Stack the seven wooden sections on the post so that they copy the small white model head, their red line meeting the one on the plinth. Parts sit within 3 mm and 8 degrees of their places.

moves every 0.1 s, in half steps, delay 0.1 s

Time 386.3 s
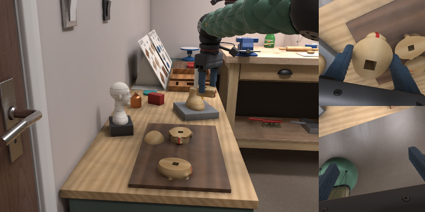C518 R583532639500600500515500599110e704513647 L541569523500600500444500417057e575497403

L501450559501434502500e514478580
L501450559501434502500e517480583
L501450565500436500500e520484590
L500450576500436500500e523488602
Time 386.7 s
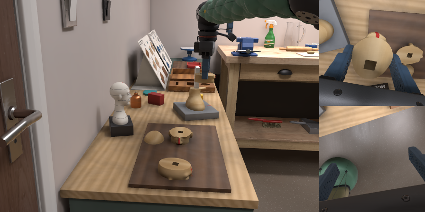C518 R583532639500600500515500599110e704513647 L541560535500600499488499401057e580490417

L500458589501450502500e523500614
L499464593501466502500e523514619
L501476578501480502500e518522604
L499484555e512524580
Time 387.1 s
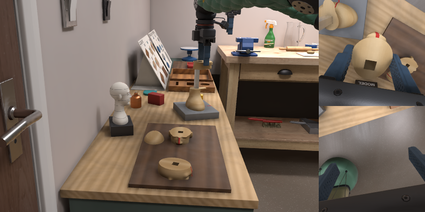C518 R583532639500600500515500599110e704513647 L541552554501600499521499402057e585489437

L500492525503498501500e504522549
L502494506
hold
hold
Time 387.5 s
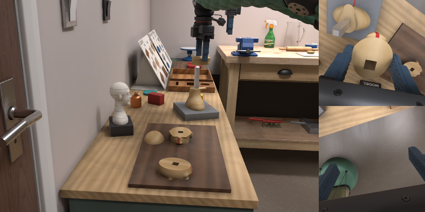C518 R583532639500600500515500599110e704513647 L540551559500600500523500403057e586490440

hold
hold
L503502520
L504506543
